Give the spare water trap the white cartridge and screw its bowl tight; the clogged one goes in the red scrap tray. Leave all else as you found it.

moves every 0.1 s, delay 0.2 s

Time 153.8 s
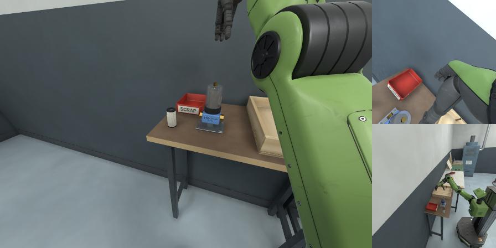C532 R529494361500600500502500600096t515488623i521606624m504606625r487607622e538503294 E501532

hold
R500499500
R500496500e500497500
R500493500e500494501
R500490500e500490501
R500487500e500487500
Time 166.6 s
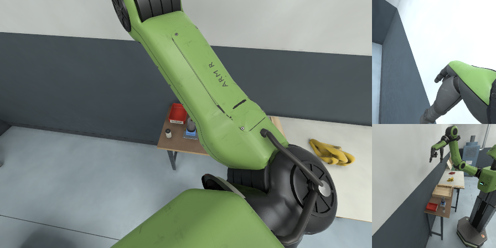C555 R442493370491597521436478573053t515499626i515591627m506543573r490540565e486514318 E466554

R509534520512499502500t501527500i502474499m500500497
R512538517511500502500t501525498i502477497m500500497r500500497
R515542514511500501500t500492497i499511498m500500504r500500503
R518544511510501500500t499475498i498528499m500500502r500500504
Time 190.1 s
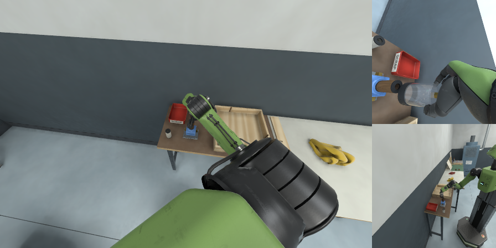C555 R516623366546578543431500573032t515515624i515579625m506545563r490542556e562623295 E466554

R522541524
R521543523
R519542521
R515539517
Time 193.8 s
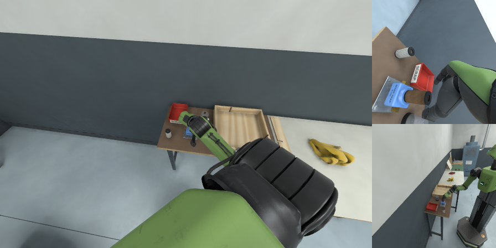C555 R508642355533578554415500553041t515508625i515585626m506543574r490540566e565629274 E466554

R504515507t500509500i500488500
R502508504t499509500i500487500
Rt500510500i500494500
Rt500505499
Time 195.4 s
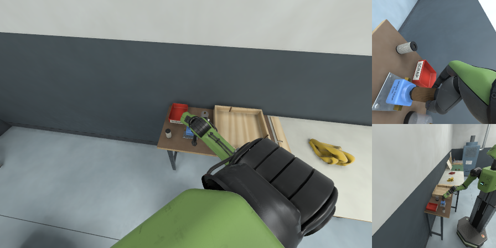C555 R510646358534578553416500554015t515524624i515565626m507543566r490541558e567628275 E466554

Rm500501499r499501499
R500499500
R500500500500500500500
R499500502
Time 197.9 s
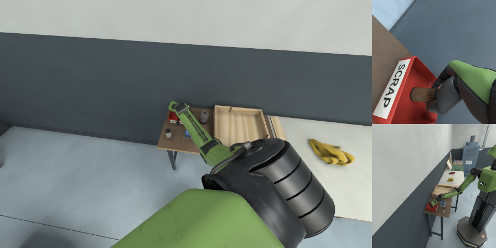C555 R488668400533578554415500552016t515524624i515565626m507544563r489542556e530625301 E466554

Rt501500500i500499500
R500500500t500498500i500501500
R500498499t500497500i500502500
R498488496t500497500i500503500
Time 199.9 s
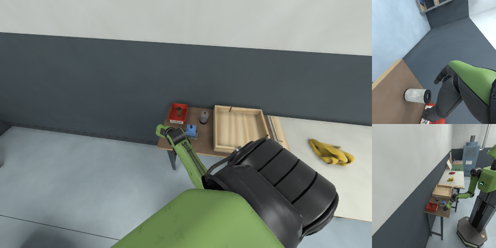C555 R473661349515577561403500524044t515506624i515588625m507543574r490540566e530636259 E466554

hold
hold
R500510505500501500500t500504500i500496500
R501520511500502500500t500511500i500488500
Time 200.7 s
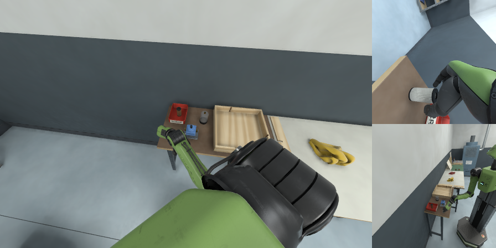C555 R473668353516578561403500526028t515516624i515576625m507543574r490540566e531636260 E466554

R500500499500500500500t500510500i500494500
Rt500501499i500497499
R500500500t501505498i502492497m500500499r500500499
Rt501510497i502486496m500500497r500500497
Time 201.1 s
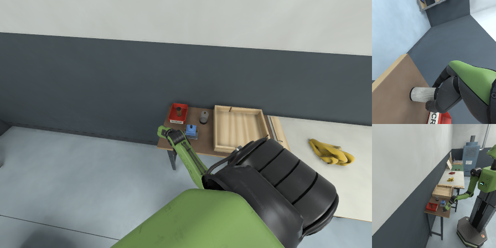C555 R473669354516578561403500526016t515524625i515568626m507543574r490540566e531636262 E466554

Rt501514497i502486496
Rm500500497r500500497
Rt501515497m500500497r500500497
R500498500m500500497
R500488500t501514497m500500497r500500497
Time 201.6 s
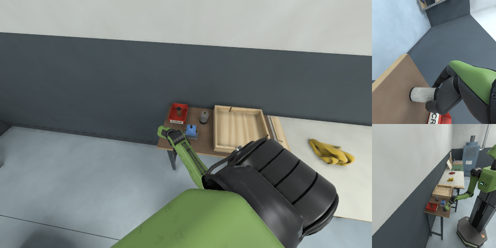C555 R473669354516578561403500526016t515523624i515565625m507543571r490540563e531636262 E466554

R500479500
R500482500m500500497r500501497
hold
Rm500500497r500501498
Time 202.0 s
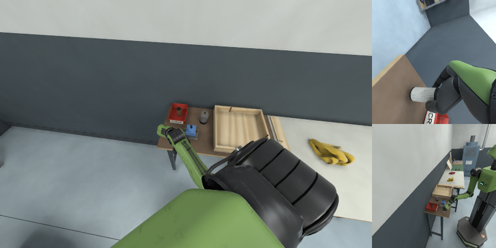C555 R473665354516578561403500526016t515523624i515565625m507543567r490540559e531636262 E466554

hold
R501498501
R509488501500502500500m500501499r500501499
R519477503500504500500
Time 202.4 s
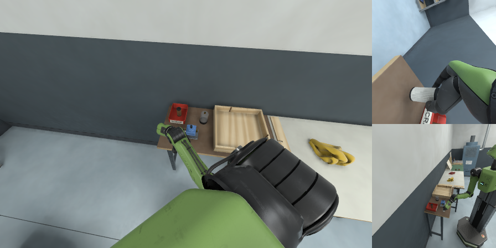C555 R473663354516578561403500526016t515523624i515565625m507543564r490542557e530636262 E466554

R532471505500507500500
R541470507500510500500
R545470507499512500500
R545472507500513500500
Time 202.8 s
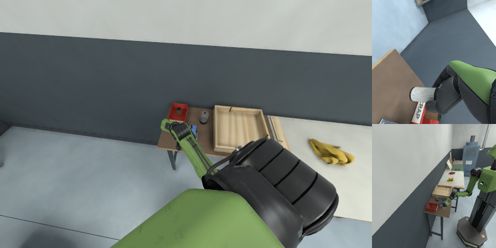C555 R483653355521578560406500533016t515523624i515565625m507544563r490543556e537636265 E466554

R542476507500512499500
R538482507500511499500
R531490506500509500500
R524498505500507500500
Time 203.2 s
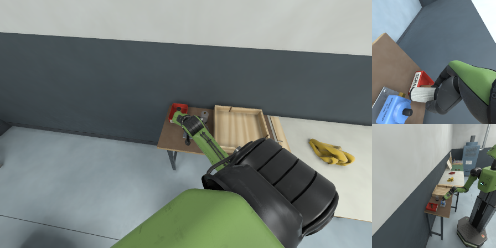C555 R501643357531578555413500549016t515523624i515565625m507544563r490543556e554633273 E466554

R513500503
R505500501
hold
hold
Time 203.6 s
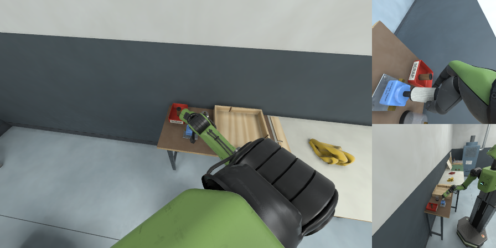C555 R509642359535578552417500556016t515523624i515565625m507544563r490543556e564628278 E466554

R500500501
R500502501
R501505501
R501506500
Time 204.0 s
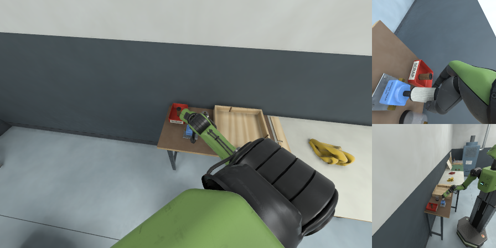C555 R509642359535578552417500556016t515523624i515565625m507544563r490543556e565628278 E466554

R500506500
R500506500500499500500
R500506499
R500505499500499500500
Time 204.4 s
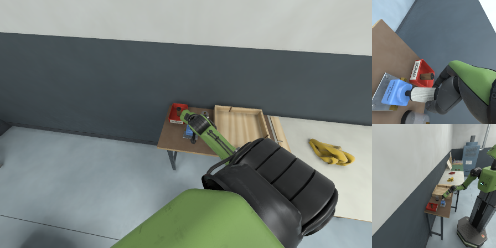C555 R509644359535578552417500555016t515523624i515565625m507544563r490543556e565628277 E466554

R499506500500499500500
R500506500
R500506500500499500500
R500506500
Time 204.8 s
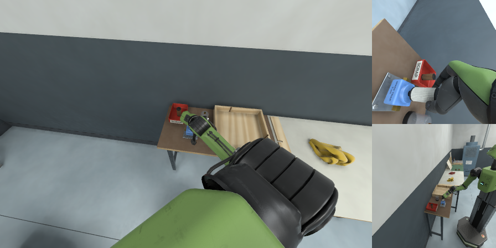C555 R509647359534578553416500554016t515523624i515565625m507544563r490543556e566628276 E466554

R500506499500499500500
R500505499
R500505500500499500500
R500505500
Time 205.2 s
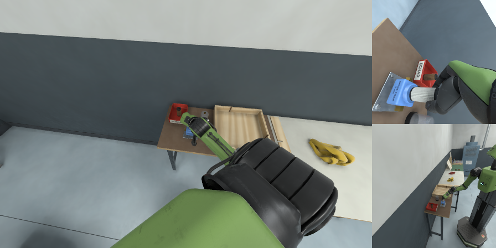C555 R509649359533578553415500553016t515523624i515565625m507544563r490543556e566628275 E466554

hold
hold
R500500501
hold
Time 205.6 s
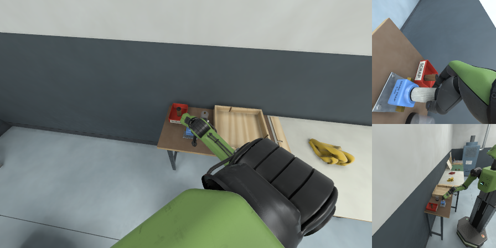C555 R509650359533578554415500553016t514523624i515565625m507544563r490543556e566629274 E466554

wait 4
R500501500t501509498i501492498
Rt500501500i500499500
Rt500499500i500501500
R500498500t500498500i500502500
R500489500500502500500t500497500i500503500
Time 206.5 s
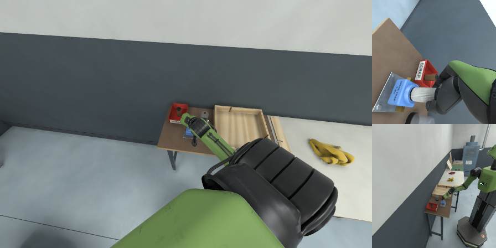C555 R509650359533578553415500553017t514523624i515566625m507544563r490543556e566629274 E466554

R501481502500503500500t500494500i500508500m500500502r500499502
R508485510500506500500t500487500i500516500m500499506r500499505
R516496519500508500500t501480500i500522500m500498507r500498506
R524506529500510500500t501482500i500520500m499499507r500498506
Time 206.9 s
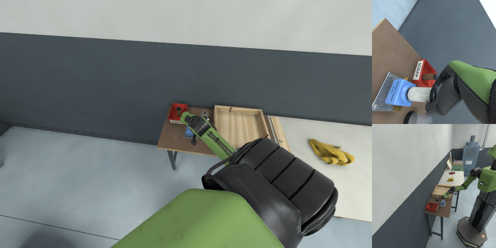C555 R510646359534578553416500555023t514519624i515571625m507544563r490542556e566628276 E466554

R528513535500511500500m499500505r500499505
R529516536500511500500
R527515534500510500500m500501502
R524512528500508500500r500500501
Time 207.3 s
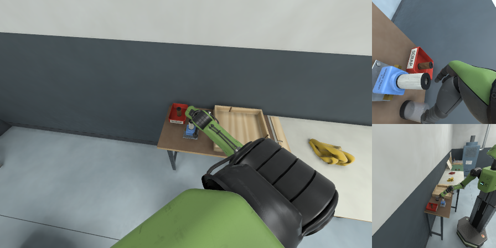C555 R519648370541578547425500566056t515498624i515595626m506543572r490540564e570624284 E466554

R519508522501506500500
R511505512
R504501505
hold
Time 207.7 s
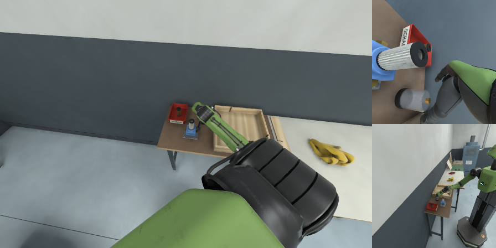C555 R529653381547578542433500574058t515497624i515596625m506544574r490540566e572621290 E466554

R500499500
R501501500t500504500i500496500
R505511503t500512500i500488500
R508520506500499500500t500512500i500489500
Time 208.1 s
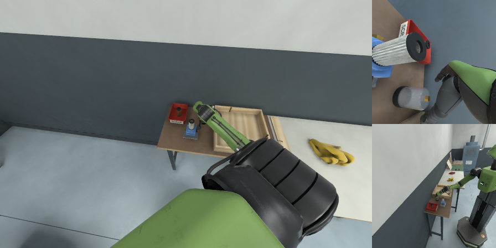C555 R530654383547578542434500575058t515497624i515596625m506544574r490540566e572620291 E466554

R508521506t500512500i500489500
R506516504500499500500t500511500i500489500
R503509502t500510500i500488500
Rt500498500i500499500
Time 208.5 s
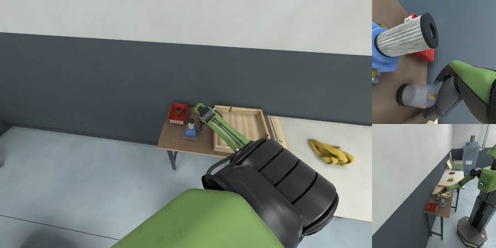C555 R532660385546578542433500574038t515510624i515583626m506544574r490540566e572621290 E466554

Rt501505499i501493499m500500499r500500499
Rt502513499i502486498m500500497r500500497
Rt501518498i502482497
Rm500500497r500500497
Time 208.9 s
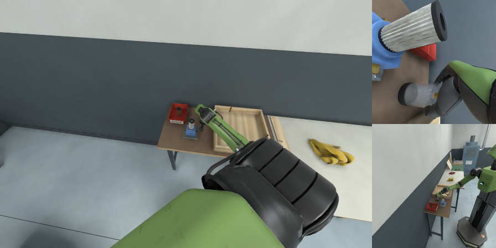C555 R533662386546578543432500574033t515513624i514579626m506544574r490540566e572621290 E466554

Rt501520497i502480497m500500497r500500497
Rm500500497
Rm500500497r500500497
R500498500
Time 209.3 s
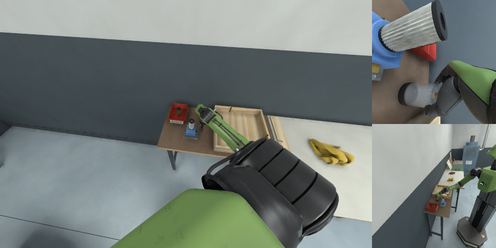C555 R533662385546578542433500574031t515514624i515578625m506544570r490540562e572621290 E466554

R500488500500502500500t502520497i503480496m500500497r500501497
R500479501500504500500
R499482501i502480496m500500497
R499492500500502500500m500501498r500501499
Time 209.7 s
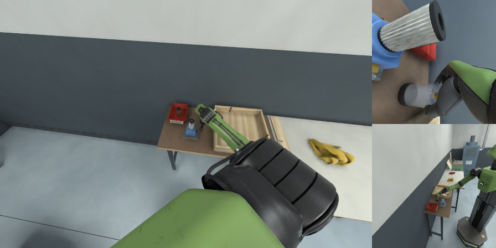C555 R533660385547578542433500575031t515514625i515578626m506544566r490540558e573620290 E466554

hold
R500499500
R499497500r500501499
R496485497500502500500
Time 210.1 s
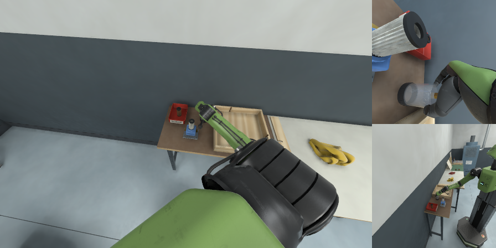C555 R533656385548578540436500577032t515514625i515577625m506545563r490542556e573620292 E466554

R493471493500503500500
R486460486
R481456479500501499500
R477455475
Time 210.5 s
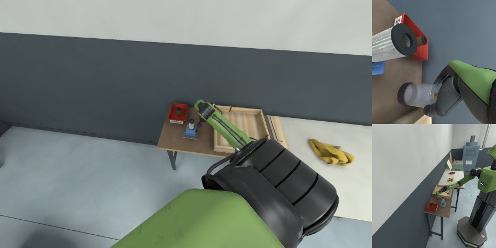C555 R532650384549578539438500578032t515514625i515577625m506545563r490543556e573619293 E466554

R476456473500498500500
R475460472500495500500
R476466472500493500500
R476479472499491500500
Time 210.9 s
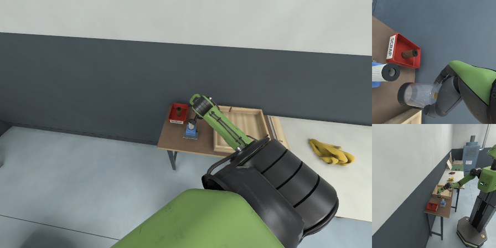C555 R523632374549578540437500578032t515514625i515577625m506545563r490543556e568620295 E466554

R477492473499489500500
R482505478500489500500
R487516484500490500500
R494528491500492500500
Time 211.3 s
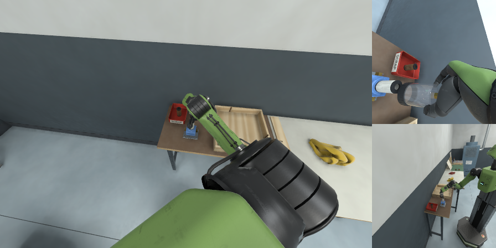C555 R513622363544578545428500569032t515514625i515577625m506545563r490543556e560625293 E466554

R498535497499494500500
R500534499500495500500
R499527499500496500500
R499515499
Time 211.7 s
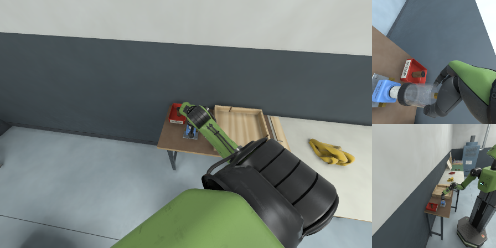C555 R510632359538578550420500560032t515514625i515577625m506545563r490543556e562628283 E466554

R499505499500499500500
hold
hold
hold
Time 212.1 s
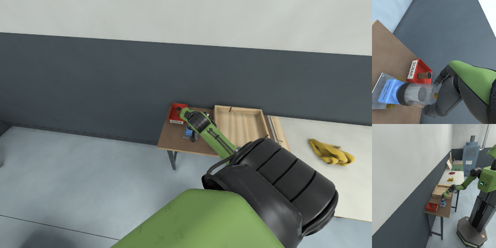C555 R510640359536578551418500557032t515514625i515577625m506545563r490543556e565628279 E466554

hold
hold
R499500500
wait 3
R500504499500499500500
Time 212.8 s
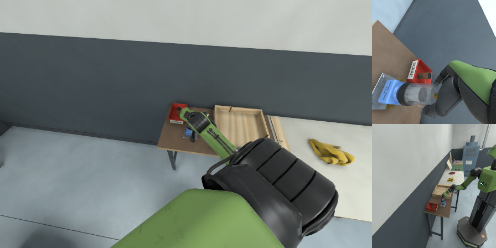C555 R509640359536578552418500557032t515514625i515577625m506545563r490543556e564628279 E466554

R499508499
R500510499500499500500
R500508499500499500500
R500506499500499500500
R499505500
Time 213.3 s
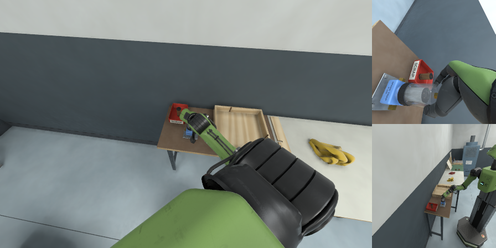C555 R509642359535578552417500556032t515514625i515577625m506545563r490543556e565628278 E466554

hold
hold
hold
R500503501t501510499i501491499
